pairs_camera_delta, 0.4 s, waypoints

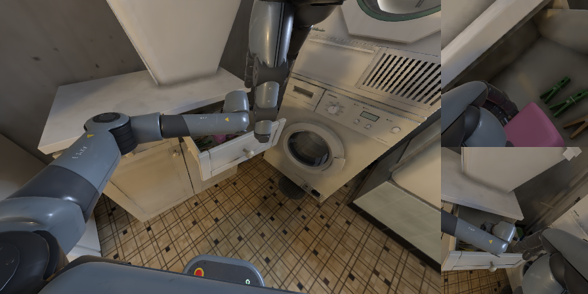R 50 -61 188, 0 68 73, 12 -73 67, 96, tips 17 -13 122, 29 106 123, 6 107 125, -18 107 121. L 14 -78 683, -1 69 73, 50 63 -59, 48, tips 17 -10 124, 26 -76 125, 6 -73 125, -15 -70 122. Camera 516, 0 -68 -74

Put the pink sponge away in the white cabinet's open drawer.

R: position x=+0 y=+0 z=+0 thumb thumb_x=+0 thumb_y=+0 thumb_z=+0 index index_x=+0 index_y=+0 index_z=+0 middle middle_x=+0 middle_y=+0 middle_z=+0 ring ring_x=+0 ring_y=+0 ring_z=+0 | L: position x=-1 y=+17 z=+21 rotation rx=+0.1 ry=+0.1 rz=+0.0 grip=-16 thumb thumb_x=+0 thumb_y=-6 thumb_z=+0 index index_x=+0 index_y=+3 index_z=+0 middle middle_x=+0 middle_y=+1 middle_z=+0 ring ring_x=+0 ring_y=+2 ring_z=+0
